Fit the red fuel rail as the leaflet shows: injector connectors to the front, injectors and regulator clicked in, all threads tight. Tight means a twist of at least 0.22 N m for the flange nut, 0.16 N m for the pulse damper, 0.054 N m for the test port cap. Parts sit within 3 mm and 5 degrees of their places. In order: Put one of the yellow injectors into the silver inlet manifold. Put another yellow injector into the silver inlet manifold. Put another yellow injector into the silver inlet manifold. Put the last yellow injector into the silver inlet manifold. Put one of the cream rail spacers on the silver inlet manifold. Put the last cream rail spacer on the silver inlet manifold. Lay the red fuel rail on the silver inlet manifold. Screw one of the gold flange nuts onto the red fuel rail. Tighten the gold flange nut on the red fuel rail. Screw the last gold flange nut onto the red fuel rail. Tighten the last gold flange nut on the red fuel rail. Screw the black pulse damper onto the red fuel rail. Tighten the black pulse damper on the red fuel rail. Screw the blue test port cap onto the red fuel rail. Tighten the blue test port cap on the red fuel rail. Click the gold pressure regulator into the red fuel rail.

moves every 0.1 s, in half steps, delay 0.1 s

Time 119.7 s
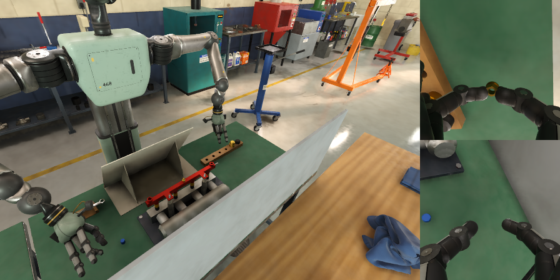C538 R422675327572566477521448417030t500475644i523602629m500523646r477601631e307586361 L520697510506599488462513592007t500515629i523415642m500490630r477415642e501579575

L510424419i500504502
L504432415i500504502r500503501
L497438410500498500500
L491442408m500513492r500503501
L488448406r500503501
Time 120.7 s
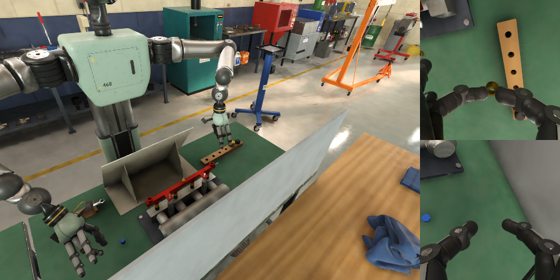C538 R422675327572566477521448417030t500475644i523602629m500523646r477601631e307586361 L517667459506599488459513590007t500515629i523422645m500490630r477422645e524580540

L471474399e519450376
L470476400500498500500e509448379
L467478401e498456381
L464482399e490464383
L463486400500498500500e481476384
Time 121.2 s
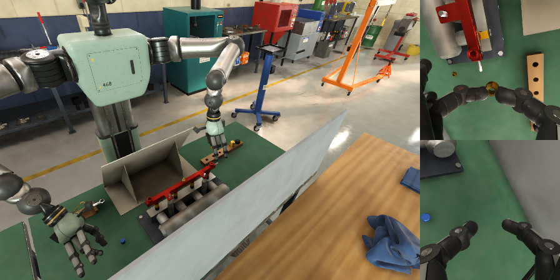C538 R422675326572566477521448417030t500475644i523602629m500523646r477601631e307586361 L509660430506599489458512590007t500515629i523422645m500490630r477422645e528568507

L462488402e477488393
L458492400e471494396
L456494403497498500500e462500397
L453498403e457504401
L451502407498498499500e448508400
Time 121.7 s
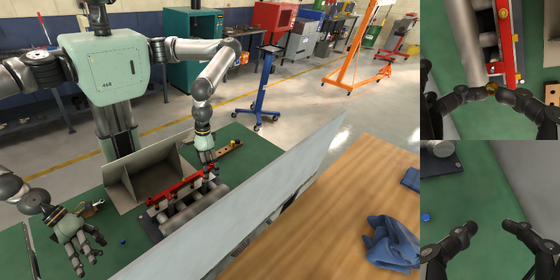C538 R422675326572566477521448417030t500475644i523602629m500523646r477601631e307586361 L497658402505599489456512589007t500515629i523422645m500490630r477422645e521564478

L447506409e444510406
L442512412498498499500e439514413
L437518419e434520417
L430526429499498502500e429528420
L427536454e443528442
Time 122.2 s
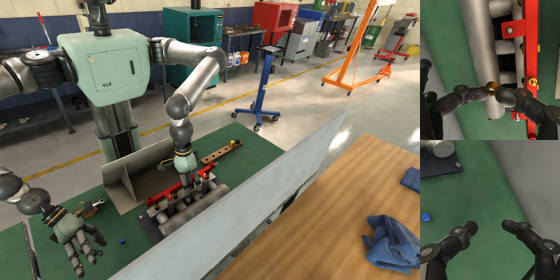C538 R422675326572566477521448417030t500475644i523602629m500523646r477601631e307586361 L481662377506599490455512588007t500515629i523422645m500490630r477422645e504568452

L429544479498498499500
L448538505
L465528519497498500500
L483514517
hold
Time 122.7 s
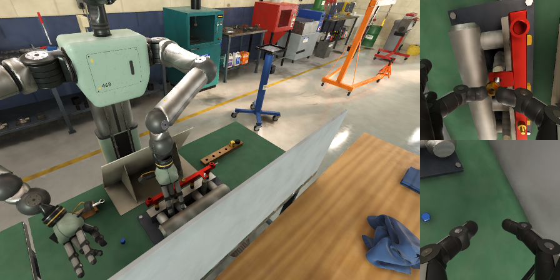C538 R422675326572566477521448417030t500475644i523602629m500523646r477601631e307586361 L467672374506599489453512587007t500515629i523422645m500490630r477422645e495575443

L500500503
hold
hold
hold
L503496507
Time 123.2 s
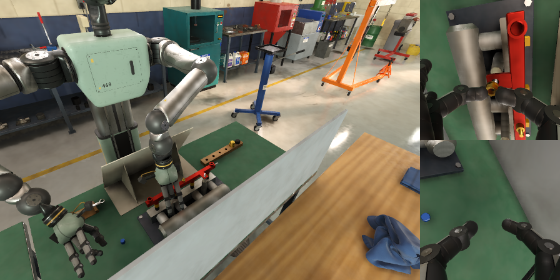C538 R422675326572566477521448417030t500475644i523602629m500523646r477601631e307586361 L467672374506599489453513587007t500515629i523422645m500490630r477422645e495575443

hold
hold
hold
L499504504
L498510506
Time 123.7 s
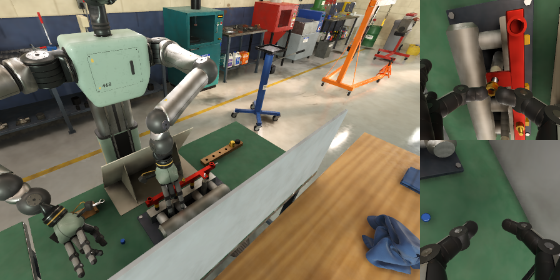C538 R422675326572566477521448417030t500475644i523602629m500523646r477601631e307586361 L467672375506599489453513587007t500515629i523422645m500490630r477422645e496575443

L500512507
L501510506
L500508503
L499506502
L498504503
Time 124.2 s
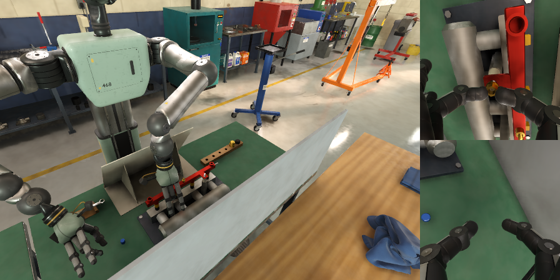C538 R422675326572566477521448417030t500475644i523602629m500523646r477601631e307586361 L467675375506599489453513587007t500515629i523422645m500490630r477422645e496577443

L498502503
L498502503
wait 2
Lt500491496i500491495m500514492r500491495
hold
Li500491495r500491495
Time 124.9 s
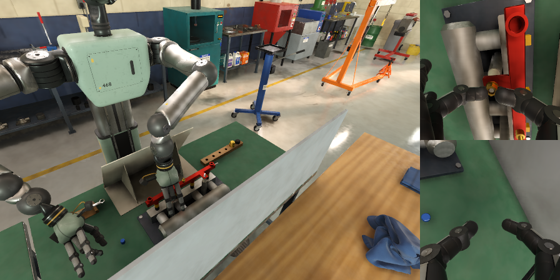C538 R422675326572566477521448417030t500475644i523602629m500523646r477601631e307586361 L467676375506599489453513587007t500515629i523420644m500490630r477420644e496577443

Li500491495r500491495
Lt500491495i500491494r500491495
Li500492494r500492494
Li500492494r500492494
Li500492494r500492494
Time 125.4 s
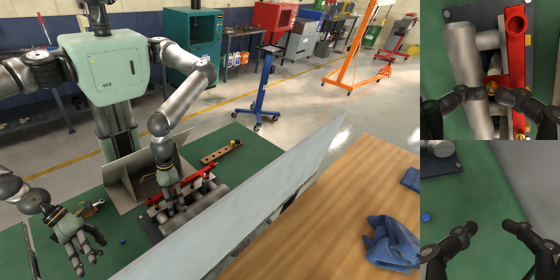C538 R422675326572566477521448417030t500475644i523602629m500523646r477601631e307586361 L467676375506599489453513587007t500515629i523406636m500490631r477406636e496577443

hold
hold
L498502503500542500500
L498502503500586500500e508478506
Re504500498 L498502503500602500500
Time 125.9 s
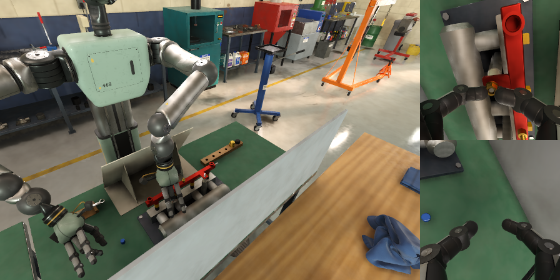C538 R422675326572566477521448417030t500475644i523602629m500523646r477601631e307586361 L467676375504599488464513592007t500515629i523398630m500490631r477398630e496577444

L498502503500602500500
L497502505500602500500e494476498
L497502505500600500500
L497502505501600498500
L498502506501602498500
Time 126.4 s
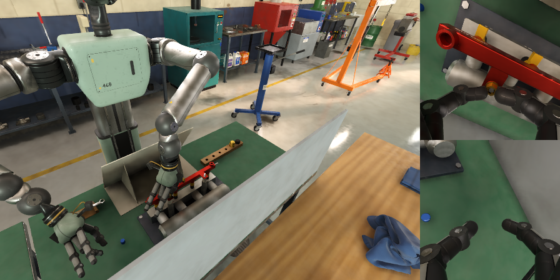C538 R422675326572566477521448417030t500475644i523602629m500523646r477601631e307586361 L466676375493599489555513583007t500515629i523398630m500490631r477398630e497569445

L498502506500602500500e471474482
L500502507500602500500
L500502507500602500500e469498478
L500502507500600500500e475516480
L500502507500602500500e475522480
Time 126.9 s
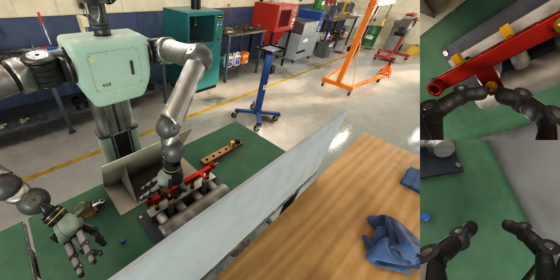C538 R422675326572566477521448417030t500475644i523602629m500523646r477601631e307586361 L466676376488599499599512502007t500515629i523398630m500490631r477398630e490564441

L500502507501602498500e467516477
L501502506501602498500e469520478
L501502506500600500500e474522482
L501502506500600500500e477520484
L501502506500600500500e474516484
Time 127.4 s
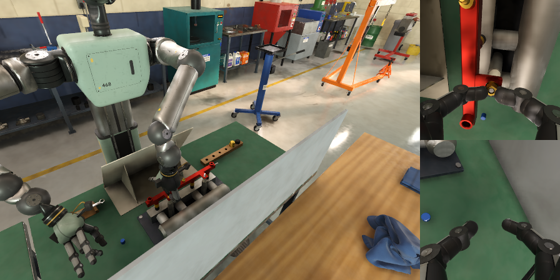C538 R422675326572566477521448417030t500475644i523602629m500523646r477601631e307586361 L466676376492599509558512420007t500515629i523398630m500490631r477398630e484567436

L501502506500600500500e473514486
L502502504501600498500e479512488
L502502504500602500500e484508491
L502502504500602500500e489500495
L502502504498602499500e498502499
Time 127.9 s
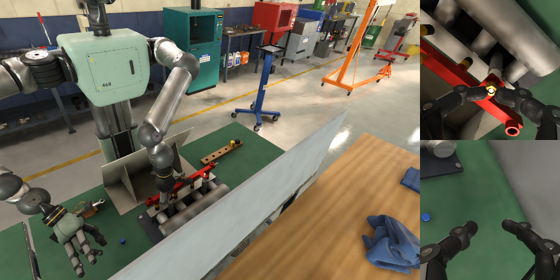C538 R422675326572566477521448417030t500475644i523602629m500523646r477601631e307586361 L467676376503599511469511406007t500515629i523398630m500490631r477398630e479569434

L500502503498600499500e502500501
L500502503500602500500e503496502
L500502503500604500500e511498505
L499502502500600500500
L499502502500600500500
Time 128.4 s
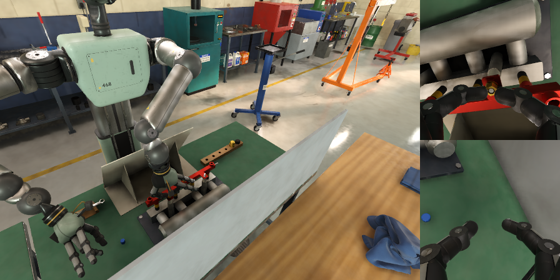C538 R422675326572566477521448417030t500475644i523602629m500523646r477601631e307586361 L467676376511599503405511472007t500514629i523398630m500490631r477398630e481567435

L499502502500600500500
L499502502500596500500
L499502502500560500500
hold
hold
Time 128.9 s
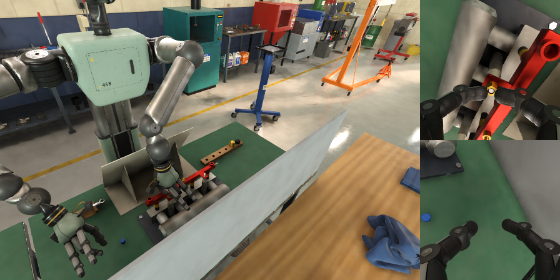C538 R422675326572566477521448417030t500475644i523602629m500523646r477601631e307586361 L467676375510599493415512551007t500514629i523398630m500490631r477398630e482560437

hold
Lt500495497i500499499m500508496r500499499
Lt500500499i500501500m500501500r500501500
Lt500501500i500501500m500499500r500500501
L498502503i500499499
Lt500502500m500498500r500500501
hold
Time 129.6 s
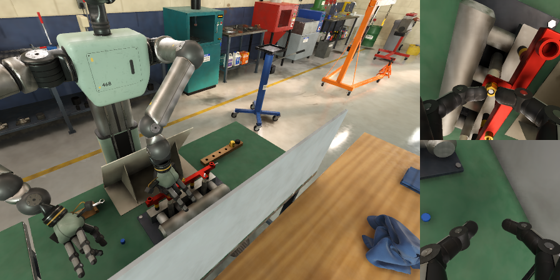C538 R422675326572566477521448417030t500475644i523602629m500523646r477601631e307586361 L467676375510599493416512552009t500515628i523402633m500489630r477399630e482560437

Lt500505500m500494500r500499500
Lm500492501
hold
Lm500498500
Lr500498498
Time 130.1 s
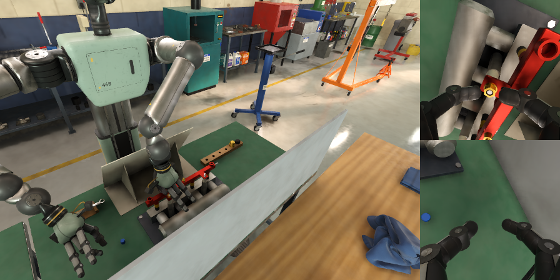C538 R422675326572566477521448417030t500475644i523602629m500523646r477601631e307586361 L466677376510599493415512552021t500520628i523400631m500481631r477399631e482560437

Lt500500501i500497497
hold
L502496504
L502496504500476500500
L500498503500434500500
L498500503500406500500
L499498502500396500500
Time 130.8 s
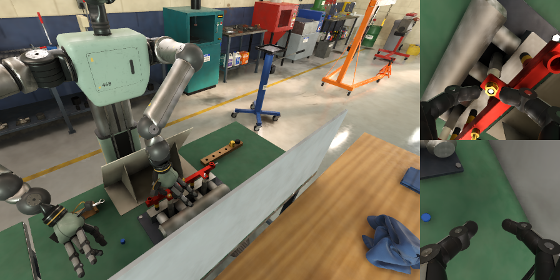C538 R422675326572566477521448417030t500475644i523602629m500523646r477601631e307586361 L467676376511599497403511522021t500520629i523400631m500481631r477399631e482562436

L500498503500392500500
L499500504500394500500
L499500504500394500500
L499498504501394498500
L500498503501396498500e490522490
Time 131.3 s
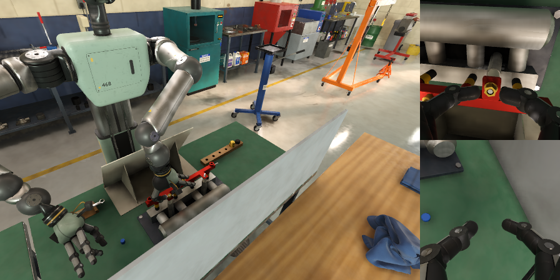C538 R422675326572566477521448417030t500475644i523602629m500523646r477601631e307586361 L467676376508599508430511430021t500520629i523400631m500481631r477399631e481572434

L500498503500394500500e496510495
L502498504498396499500e503508502
L502498504500394500500e508508503
L501500506500394500500e515510506
L501498506500392500500e524510512
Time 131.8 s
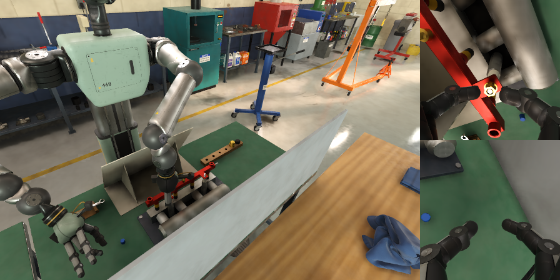C538 R422675326572566477521448417030t500475644i523602629m500523646r477601631e307586361 L467676376497599511522512403021t500520629i523400631m500481631r477399631e482575435

L499498504500396500500e524510515
L500498503500394500500e526512518
L498498503499394502500
L500498503500394500500
L502498504500396500500e527512524
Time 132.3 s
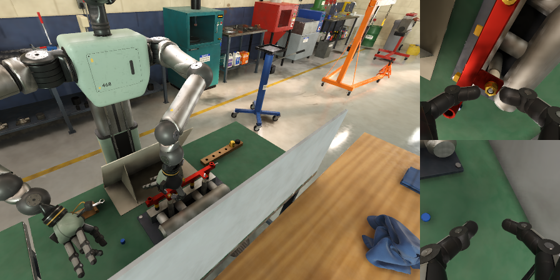C538 R422675326572566477521448417030t500475644i523602629m500523646r477601631e307586361 L466676376488599503594512467021t500520629i523400631m500481631r477399631e491579440

L499498504500394500500
L500498503500394500500e521512519
L499500504500394500500e516508516
L499498504498392499500
L498498503499394502500
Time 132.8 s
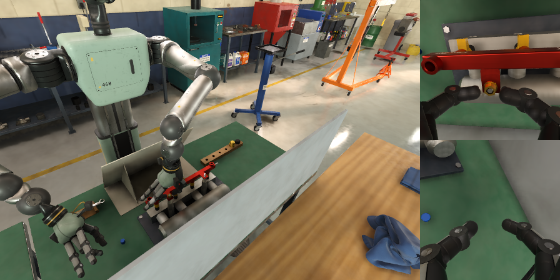C538 R422675326572566477521448417030t500475644i523602629m500523646r477601631e307586361 L467676376491599492578512562021t500520629i523400631m500481631r477399631e499582446

L500498503499394502500e502524504
L500498503500394500500e493500493
L498498503500420500500
L499498502500462500500
hold
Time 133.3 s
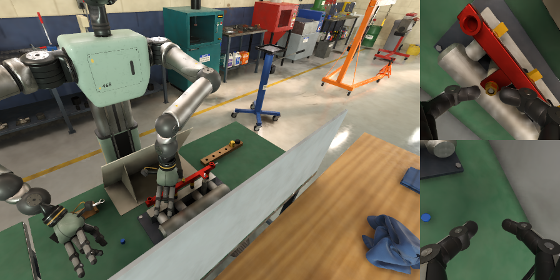C538 R422675326572566477521448417030t500475644i523602629m500523646r477601631e307586361 L467676375500599488503512599021t500520629i523400631m500481631r477399631e500586447

L502498504
hold
L501498506t500497500i500498498m500503500r500498498
L501498506498502499500t500495500m500505500
L499498504m500505500
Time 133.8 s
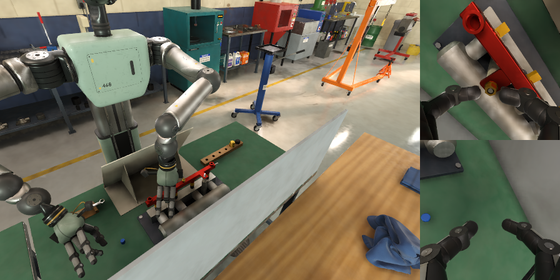C538 R422675326572566477521448417030t500475644i523602629m500523646r477601631e307586361 L467676376500599488502512599018t500519629i523400632m500483631r477399631e499586447

L499498504t500496500m500505500
Lt500497500m500505500
Lt500497500m500505500
Lt500496500m500500499
Lt500500499m500501499
Lt500498498i500498498m500506497r500499499
Li500500499r500501500
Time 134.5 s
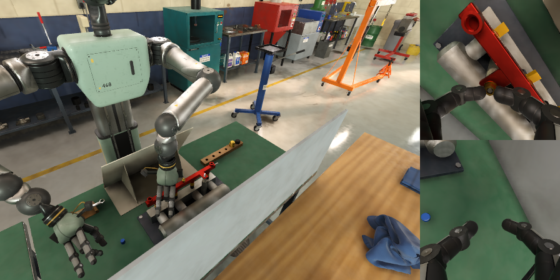C538 R422675326572566477521448417030t500475644i523602629m500523646r477601631e307586361 L467676376500599487503513599008t500514629i523401632m500488630r477400631e500586447

Lt500498498i500501500r500501501
Li500497497r500497497
Li500496497r500497497
Li500496497r500497497
hold
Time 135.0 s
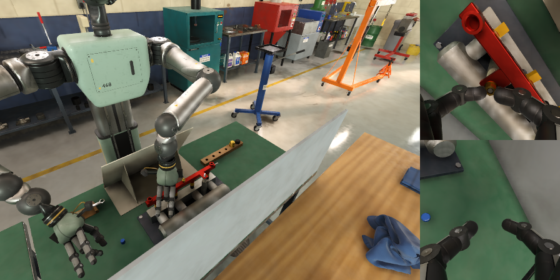C538 R422675326572566477521448417030t500475644i523602629m500523646r477601631e307586361 L467676376500599487503513599007t500514629i523403634m500488630r477403634e500586447

Li500497497r500497497
Li500497497
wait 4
L499500504500542500500
L499500504500586500500e501480498
L499500504500600500500
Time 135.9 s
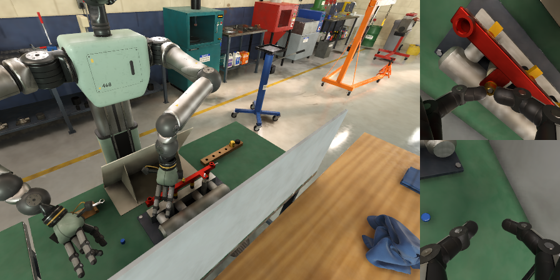C538 R422675326572566477521448417030t500475644i523602629m500523646r477601631e307586361 L467676376498599488524513596007t500513628i523402633m500488630r477404635e500585448

L499500504500602500500
L499500504500602500500e486474485
L499500504500604500500
L501500506500602500500
L501500506502602501500
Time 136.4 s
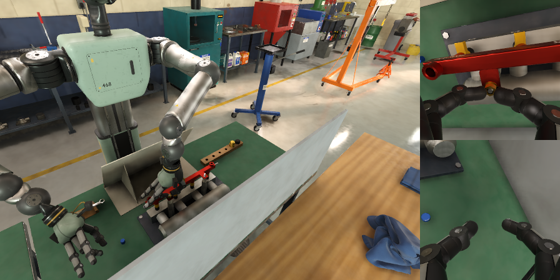C538 R422675326572566477521448417030t500475644i523602629m500523646r477601631e307586361 L467676376489599495593513535007t500514628i523402633m500488630r477404635e498578446

L501500506500600500500e459470471
L499500504500600500500
L499500504500600500500r500496497
L499500504500602500500
L499500504500600500500e451486473
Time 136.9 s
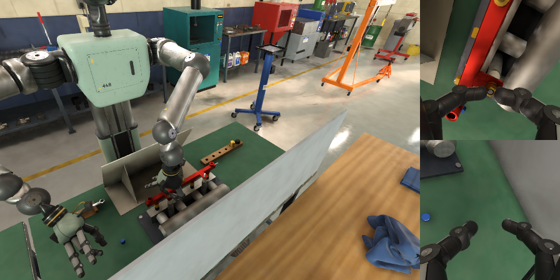C538 R422675326572566477521448417030t500475644i523602629m500523646r477601631e307586361 L466676376489599507582513444007t500514628i523402633m500489630r477403634e488570439

L499500504500602500500r500497497e460506477
L499500504500600500500r500497497e471516482
L499502504499600502500r500497497e478514487
L499502504500602500500e479508488
L498500506500602500500e478504489
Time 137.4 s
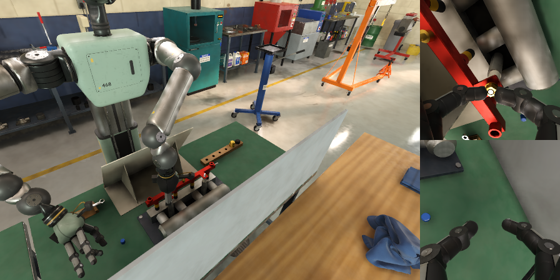C538 R422675326572566477521448417030t500475644i523602629m500523646r477601631e307586361 L467676376499599512502512401007t500514628i523402633m500489630r477402633e480570434

L498500506500602500500e489500495
L498502506500600500500e492496497
L498502506500600500500e502498501
L498502506500602500500e509502504
L498502506500602500500e513498506
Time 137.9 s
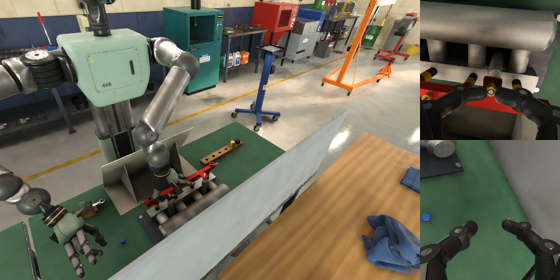C538 R422675326572566477521448417030t500475644i523602629m500523646r477601631e307586361 L467676376510599507420512442007t500515628i523402633m500489630r477402633e478568433

L498502506500602500500e516494509
L498500506500602500500
L498500506500602500500
L498500506499602502500r500497497
L500500507499594502500
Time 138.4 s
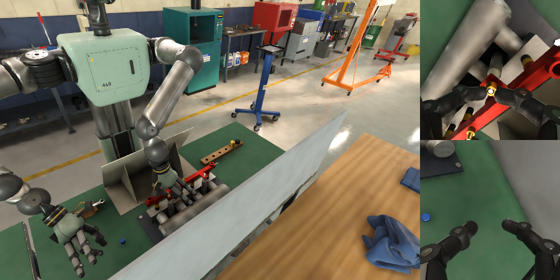C538 R422675326572566477521448417030t500475644i523602629m500523646r477601631e307586361 L467676376512599496406513532008t500514628i523402633m500489630r477402633e482564436

L500500507500560500500
Lr500497497
hold
hold
Lt500499500i500498499m500503499r500498498
Lt500499500i500499500m500501500r500499499
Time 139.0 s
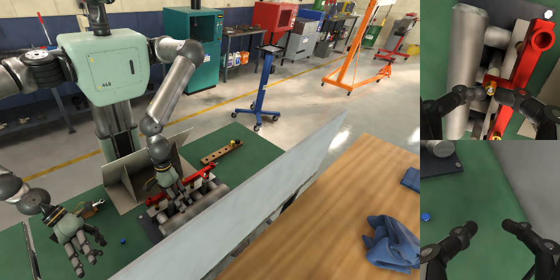C538 R422675326572566477521448417030t500475644i523602629m500523646r477601631e307586361 L467676376510599492424513564008t500514628i523402633m500489630r477404635e483559437

Lt500501500m500499500
hold
Lt500502500m500499500
L499500502t500502500m500498500
Lt500505500m500494500
